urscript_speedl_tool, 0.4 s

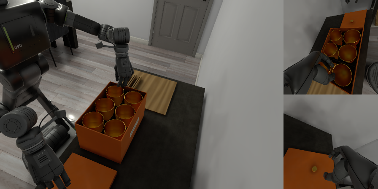R -208 605 248, 0 100 0, 71 0 -71, 52, tips 15 14 124, 24 80 125, 6 80 125, -10 40 66, -22 39 60. L -63 564 705, -19 96 20, -45 -27 85, 18, tips 13 -30 124, 22 -63 125, 4 -64 125, -9 -40 59, -21 -38 54. Base. Camera 826, 6 67 74, 100 -9 0

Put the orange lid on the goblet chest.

speedl(in_tool([0.009, 0.010, 0.232, 0.01, 0.00, 0.02]), a=5) # right
rq_move(118) # right
set_thumb([0.000, 0.000, 0.000]) # right
set_index([0.000, 0.000, 0.000]) # right
set_middle([0.000, 0.000, 0.000]) # right
set_ring([0.000, 0.000, 0.000]) # right
set_little([0.000, 0.000, 0.000]) # right
speedl(in_tool([-0.152, 0.138, 0.015, 0.25, 0.01, -0.62]), a=5) # left
rq_move(208) # left
set_thumb([0.000, 0.000, 0.000]) # left
set_index([0.000, 0.000, 0.000]) # left
set_middle([0.000, 0.000, 0.000]) # left
set_ring([0.000, 0.000, 0.000]) # left
set_little([0.000, 0.000, 0.000]) # left
set_base([0.000, 0.000, 0.000])
